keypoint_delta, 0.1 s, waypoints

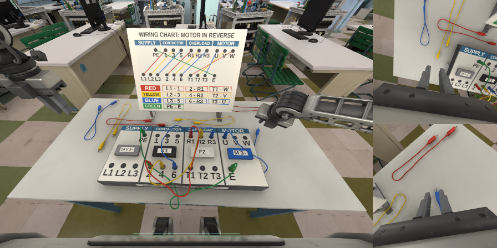R 347 415 360, 24 87 43, 86 1 -51, 21. L -400 278 294, 0 100 -1, 100 0 0, 21. Base. Head 0 50. Camera 495, 0 77 64, 100 0 0

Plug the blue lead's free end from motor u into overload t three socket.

R500530500500500500500500500 L498500500503499500503500499 B501500500 E499500
